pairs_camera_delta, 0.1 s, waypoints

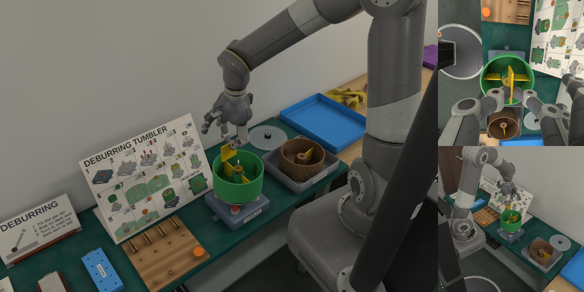R 37 -13 1106, -4 73 68, -61 -56 56, 0, tips 0 -11 175, 30 95 176, 0 9 178, -30 96 176. Base. Camera 1812, -1 -77 -64

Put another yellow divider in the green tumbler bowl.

position x=-3 y=+19 z=+12 rotation rx=+0.0 ry=-1.2 rz=-0.4 thumb thumb_x=+0 thumb_y=+24 thumb_z=-13 index index_x=+0 index_y=+0 index_z=+0 middle middle_x=+0 middle_y=-37 middle_z=-23 ring ring_x=+0 ring_y=+0 ring_z=+0 | base forward=+1 left=+0 turn_left=+0.0
